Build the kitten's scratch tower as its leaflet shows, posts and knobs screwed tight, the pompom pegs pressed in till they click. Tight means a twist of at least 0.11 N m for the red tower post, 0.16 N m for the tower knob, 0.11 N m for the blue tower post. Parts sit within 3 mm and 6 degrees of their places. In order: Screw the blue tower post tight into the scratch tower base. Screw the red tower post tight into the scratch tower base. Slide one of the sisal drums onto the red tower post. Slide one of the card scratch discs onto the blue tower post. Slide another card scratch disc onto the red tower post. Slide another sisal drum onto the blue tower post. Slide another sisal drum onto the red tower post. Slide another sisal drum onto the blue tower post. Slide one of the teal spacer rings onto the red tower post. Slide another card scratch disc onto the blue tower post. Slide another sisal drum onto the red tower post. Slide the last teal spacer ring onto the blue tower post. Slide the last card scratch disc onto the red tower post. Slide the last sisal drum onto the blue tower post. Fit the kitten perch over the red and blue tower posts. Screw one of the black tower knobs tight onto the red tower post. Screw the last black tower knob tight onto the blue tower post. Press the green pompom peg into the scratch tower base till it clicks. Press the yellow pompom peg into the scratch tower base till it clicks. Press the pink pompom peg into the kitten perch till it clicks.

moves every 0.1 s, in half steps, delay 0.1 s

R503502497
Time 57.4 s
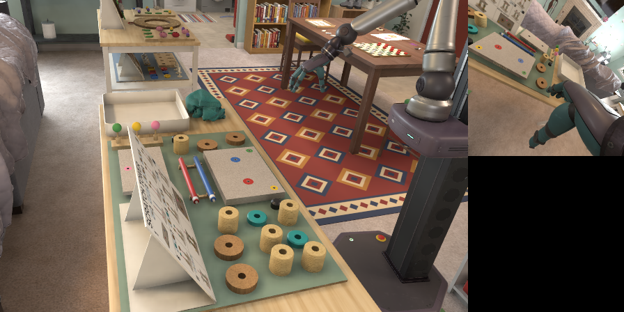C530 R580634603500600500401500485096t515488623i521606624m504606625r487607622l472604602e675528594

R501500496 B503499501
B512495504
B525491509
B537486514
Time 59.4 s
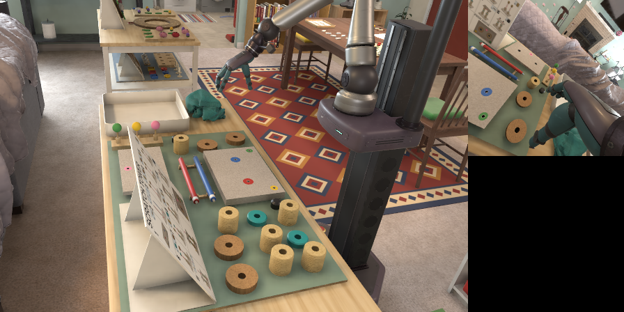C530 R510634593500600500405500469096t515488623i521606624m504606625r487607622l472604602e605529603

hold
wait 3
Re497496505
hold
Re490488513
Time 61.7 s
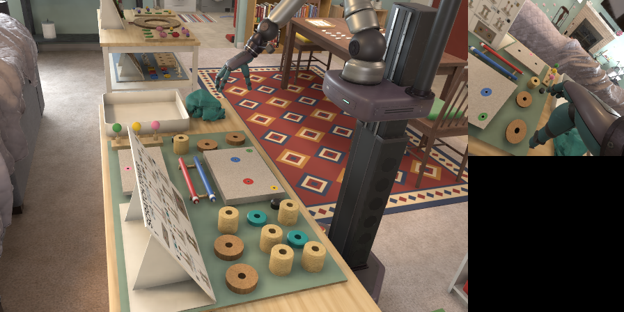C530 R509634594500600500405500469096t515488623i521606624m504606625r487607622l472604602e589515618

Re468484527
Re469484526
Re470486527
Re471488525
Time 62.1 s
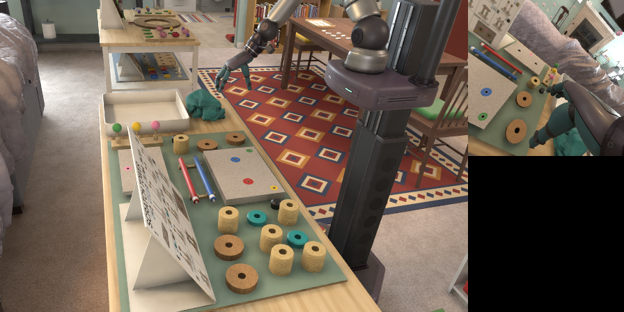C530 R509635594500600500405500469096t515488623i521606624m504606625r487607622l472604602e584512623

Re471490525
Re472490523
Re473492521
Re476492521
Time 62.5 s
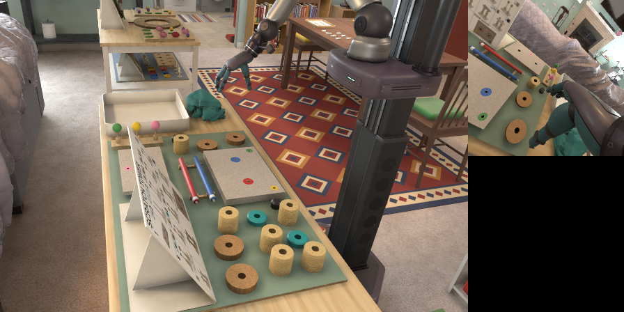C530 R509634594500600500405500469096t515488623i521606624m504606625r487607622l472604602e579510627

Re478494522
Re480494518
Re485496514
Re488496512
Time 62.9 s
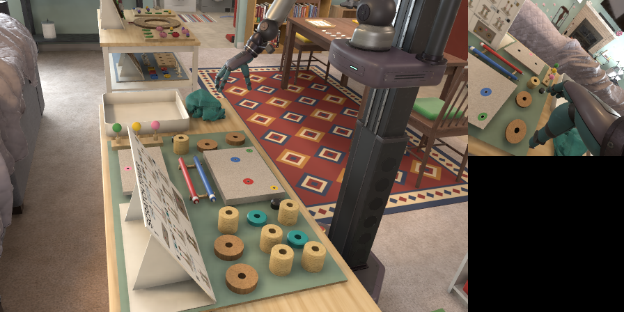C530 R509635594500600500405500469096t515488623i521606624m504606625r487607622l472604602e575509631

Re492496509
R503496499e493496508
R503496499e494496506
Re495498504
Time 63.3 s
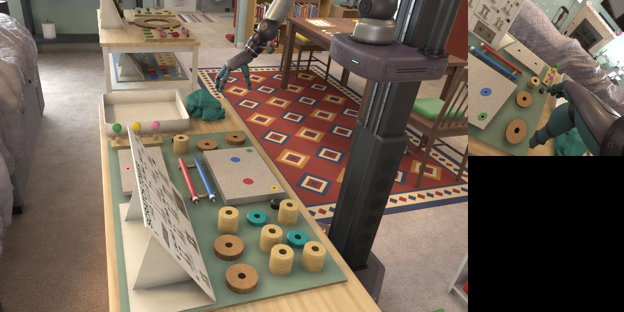C530 R509635594500600500405500469096t515488623i521606624m504606625r487607622l472604602e573509633

hold
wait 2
E499500
E485500
E461500
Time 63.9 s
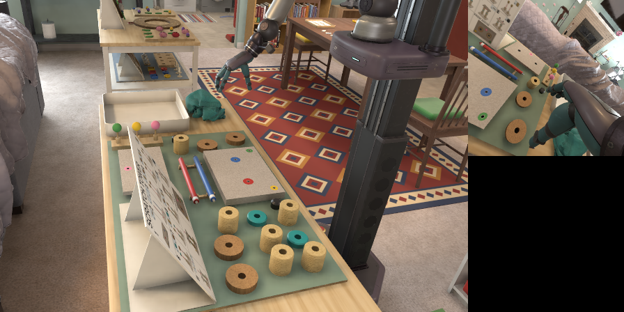C530 R509634594500600500405500469096t515488623i521606624m504606625r487607622l472604602e572508633

E440500
E437500
E455500
hold
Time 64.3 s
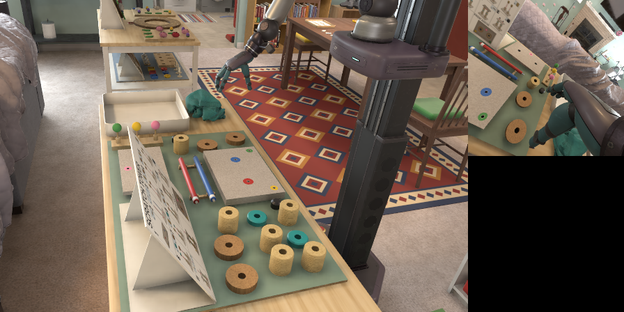C530 R509634594500600500405500469096t515488623i521606624m504606625r487607622l472604602e572508633

hold
hold
hold
hold
hold
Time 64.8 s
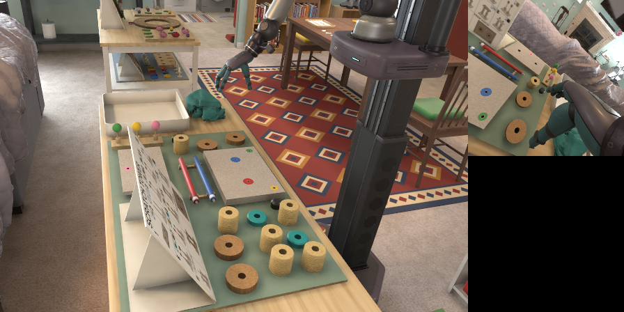C530 R509634594500600500405500469096t515488623i521606624m504606625r487607622l472604602e572508633

hold
Rr500498500
Ri501500500m501500500r500475500l501490505
Ri502500500m502500500r501445484l504460505
Rr502440459l507438484
Ri502500500r502461446l506447457
Rl503475456
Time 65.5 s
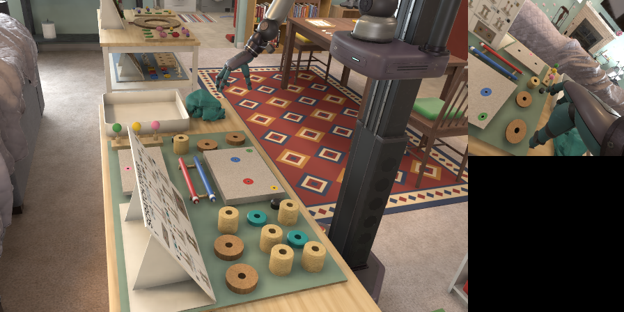C530 R509634594500600500405500469096t515488623i523605624m506606625r488553606l476564607e572508633

Rl500497472
Rl500501493
R500498494t500506501i500491501m500493500l501501496
R494492476t500512501i500485501m500488500
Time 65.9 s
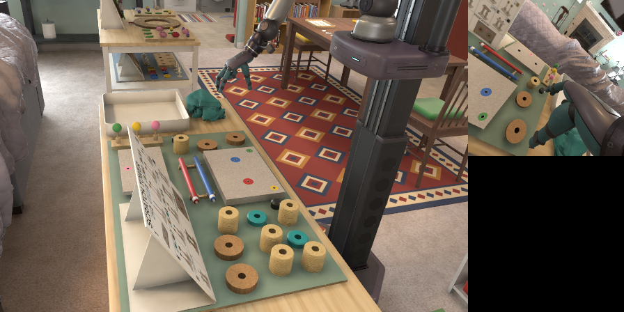C530 R509634594500600500405500469096t515488623i524605624m506606625r490540567l478539562e572508633

R486482451498500499500t500513501i500486500m500488500
R476472421t500513500i500489500m500488500l500500499
R469466401496500499500t500512500i500488500m500488500
R463464389496500499500t500513500i500487500m500488500
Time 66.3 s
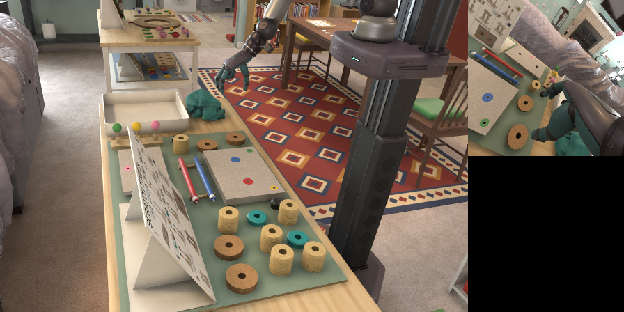C530 R507632587501600499405500469074t515502624i524589625m506593625r490540567l479539560e568505629

R464462387t500513500i500488500m501488500
R464462387496500499500t500511500i500488500m501488500
R464462389496500499500t500510500i500495500m500488500
R463462389496500499500t500508500i500495500m500495500
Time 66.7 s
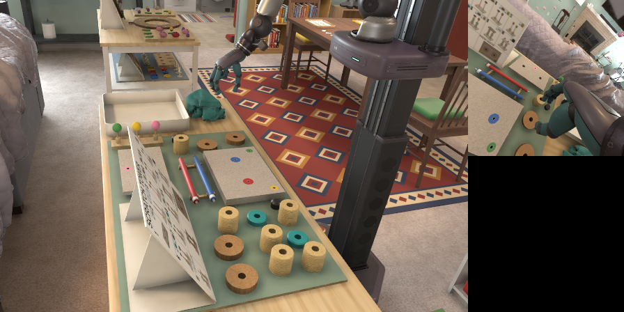C530 R500626568501600497405500469043t515517624i524573625m507577625r490540567l478539560e557498613

R463460389496502499500t500502500m500495500e467468398
R466460387496500499500t500503500e474470396
R465462389496500499500t500504499i500497499m500496499r500500499e481472393
R465462389496500501500t501515496i499492498m499492497r500500497l501500498e487472387
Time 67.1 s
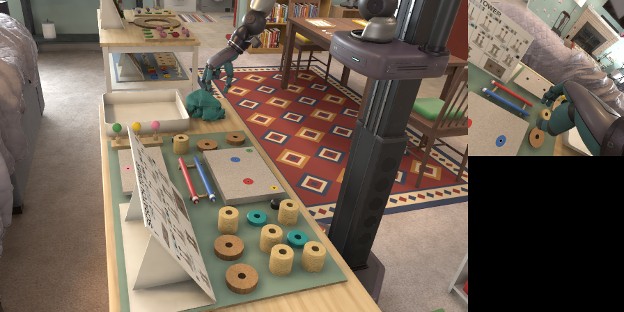C530 R494620549502600495405501470031t515523624i524569625m507569625r490540567l478539560e551493595

R466464396496500501500t500504499i500497499m500497499r500500499l501500500e493476388
R471468414t500497501i500502501m500502501r500500501e499480404
R480476437498500499500l500500501e501486428
R490486466e501494459
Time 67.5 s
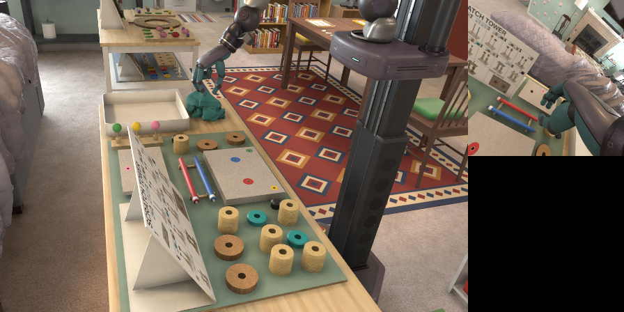C530 R488614530503600492405500469020t515530623i524565624m506565624r490540565l479539559e549488576

Re501498482
Ri500501500
R501498502
hold
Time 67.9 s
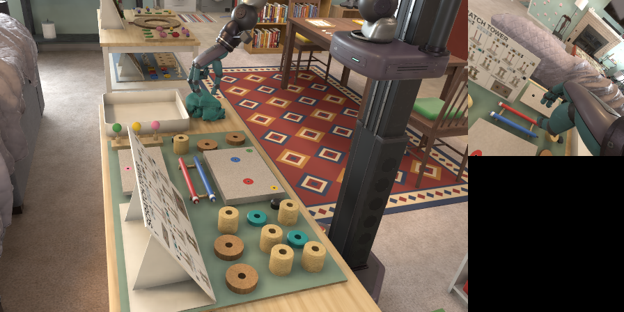C530 R486612526503600492405500470027t515526624i524568626m506568625r490540566l479539560e549487571

hold
hold
hold
R503498503
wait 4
R501504502500502500500
R499514504500504500500
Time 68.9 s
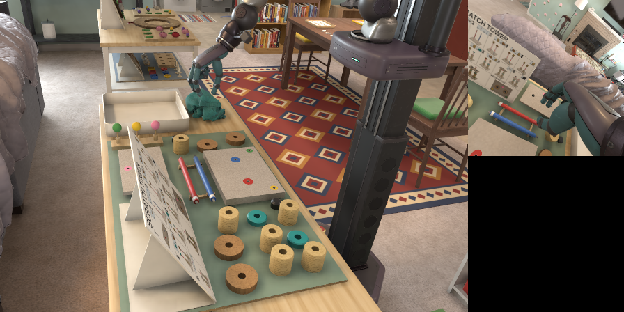C530 R486612526503600492405500470028t515525624i524568625m506568625r490540566l479539560e549487571

R495530509501508498500e482518483
R493548512502512499500e473528470
R489566518504514499500e466538458
R487580519504518501500e460550450
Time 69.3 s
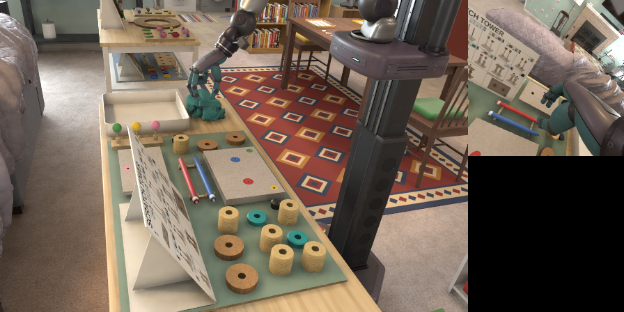C530 R485618527503600493403501474028t515525624i524568625m506568625r490540566l479539560e547490569

R486592521506518502500e456562439
R486598521505518503500e458570427
R488604522505514505500e461578415
R489604518504510507500e468586404
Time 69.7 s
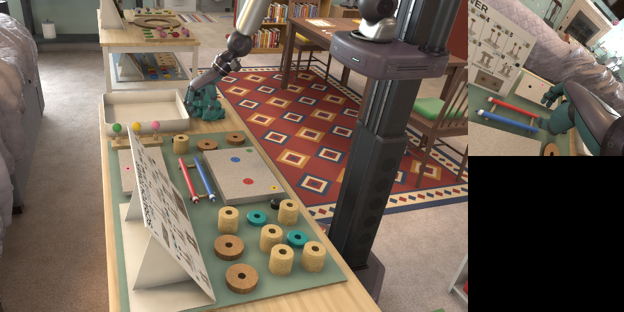C530 R482634531502600495401501485028t515525624i524568625m506568625r490540566l479539560e540500560

R493604512502506509500e474594398
R497598505501500511500e485596394
R501592498498496508500e496598391
R505584491497490505500e506600394
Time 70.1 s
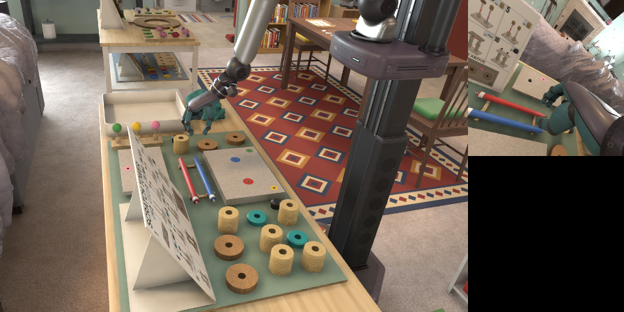C530 R481652533497600497401497487028t515525624i524568625m506568625r490540566l479539560e535515544

R510576484495486503500e514596402
R515566481496484499500e522590409
R520558480495484497500e525586422
R520548480495484495500e529574431
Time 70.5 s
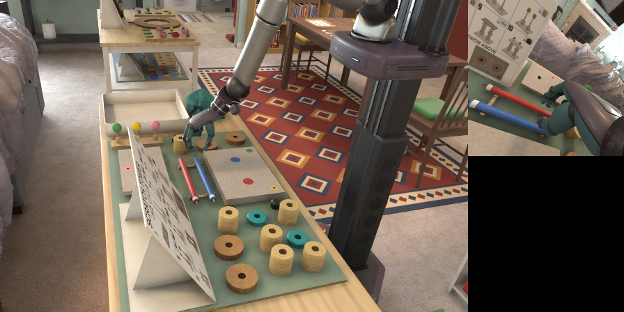C530 R482665530497600494402496479028t515525624i524568625m506568625r490540566l479539560e536531527

R521540483496486493500e527560445
R518530486498488493500e524550457
R515520492499492496500e518534470
R509512496e511524482
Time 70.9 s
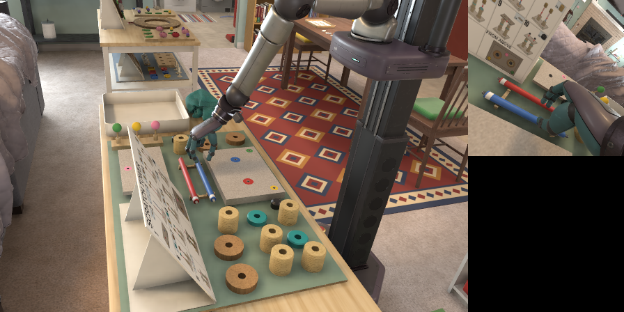C530 R486672527502600492404499471028t515525624i524568625m506568625r490540566l479539560e541542517

Re503508495
hold
hold
hold
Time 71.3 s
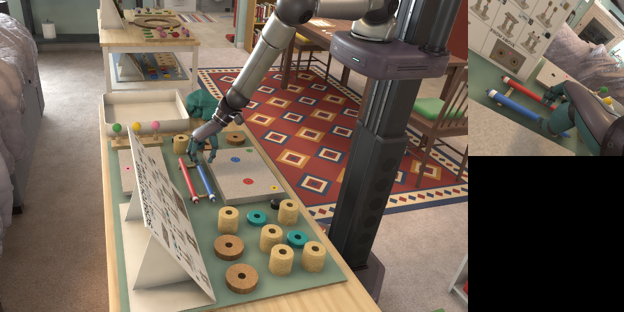C530 R486673526502600492405500470028t515525624i524568625m506568625r490540566l479539560e542545515

hold
R502520501
R502544501499500498500e497544505
R502562501
R502562501t500505500i500495500m500495500
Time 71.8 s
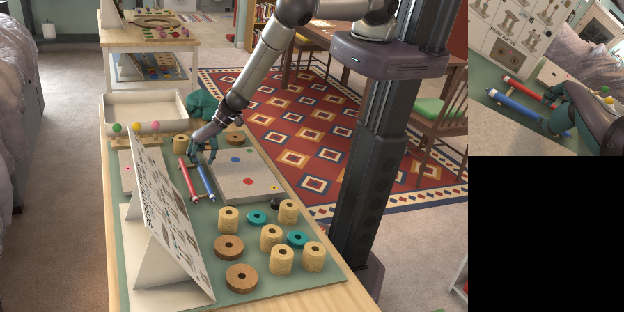C530 R486676526502600492405500470028t515525624i524568625m506568625r490540566l479539560e542547515

R502554501
R501544502t500505500i500494500m500495500
R501528502t500504500i500494500m500495500
Rt500504500i500494500m500495500
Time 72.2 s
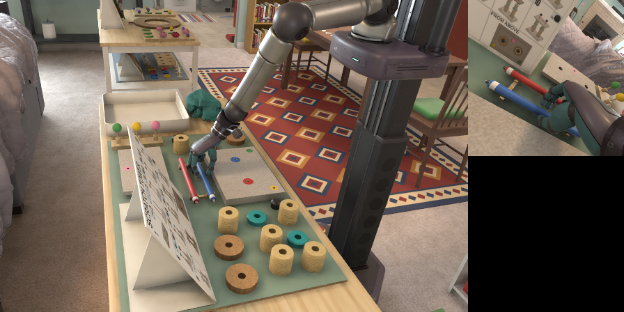C530 R487686526504600491405501470019t515530624i524564626m506564625r490540566l479539560e541557516

R501504502t500499500i500494500m500495500
Rt500503499i500497499m500499499
Rt501511497i499495498m500497498r500501498l500500498
Rt502520494i498494497m500495497r500500497l501500497
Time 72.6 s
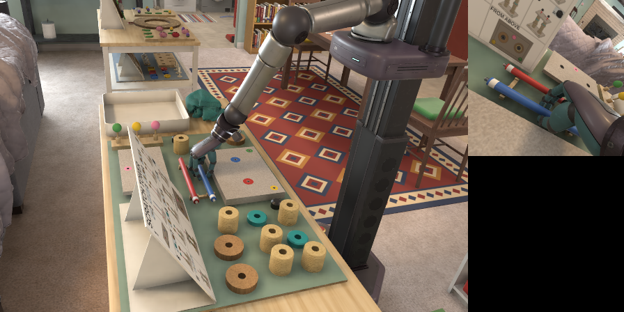C530 R486688526503600491405501470015t515529625i524559626m506559626r490540566l479539560e541559517

Rt502521493i498492497m499493497
Ri498490497m499492497r500500497l501501497
Rt502518494r500500497
Rl500500498
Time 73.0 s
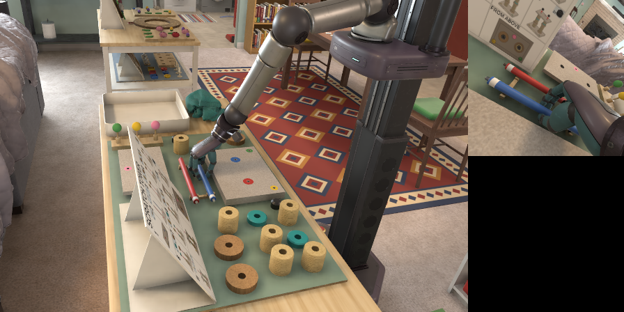C530 R487688526503600491405501470012t515532624i524560626m506560625r490540563l479539556e541559517

Rr500500497l500500498
hold
Rr500501497l500501498
R499498502
hold
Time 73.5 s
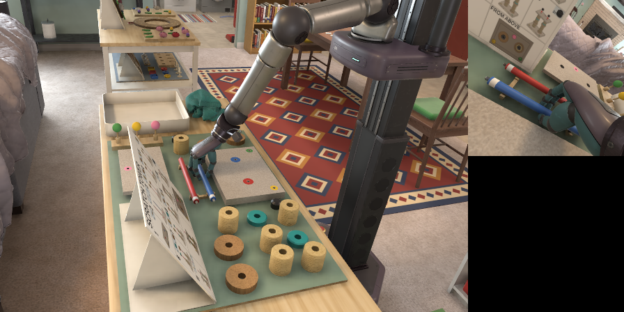C530 R487688526503600491405501470012t515532624i523559626m506560625r490540559l478540553e541559517

Rr500501498l500501498
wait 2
Rr500501499e491494512
Re474478536
Re455466569
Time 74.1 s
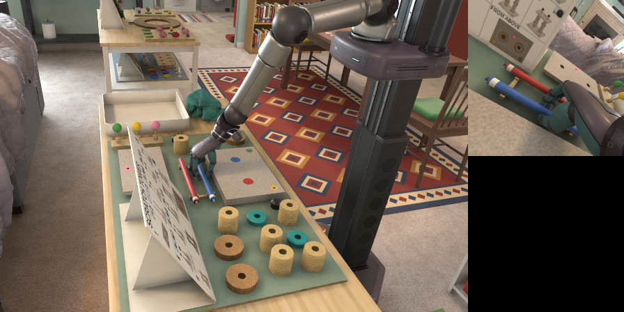C530 R486688526503600492405501470012t515532624i523559626m506559625r490542556l478542551e541558517

Re448464587
Re450470594
Re456478596
Re462484597
